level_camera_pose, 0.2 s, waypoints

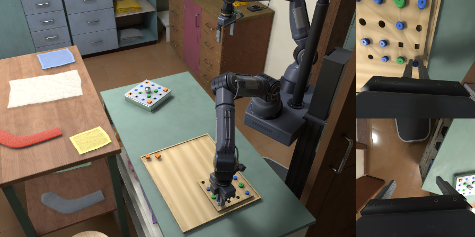R 254 849 1734, 0 100 0, -67 0 -74, 110. L 161 1110 834, 0 100 1, 45 0 -89, 15. Base. Camera 1157, 0 64 77, 100 1 0
R563712683500600500433500426110 L540778459500600501545500411015 B500500500

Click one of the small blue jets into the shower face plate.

R564712683500600500433500426110 L536768468500600500545500411000
